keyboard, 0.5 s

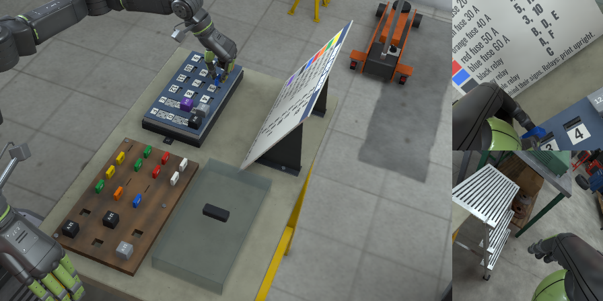R -225 856 494, 0 100 0, 90 0 -45, 96, tips 15 -12 123, 21 106 124, 4 106 125, -13 107 122, -28 104 102. L 56 1061 1249, 0 100 1, -94 -1 34, 0, tips 15 -36 124, 16 -55 126, 6 -45 63, -10 -42 56, -22 -42 51. Camera 1138, 5 73 68, 100 -7 0

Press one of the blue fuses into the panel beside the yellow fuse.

L> s2
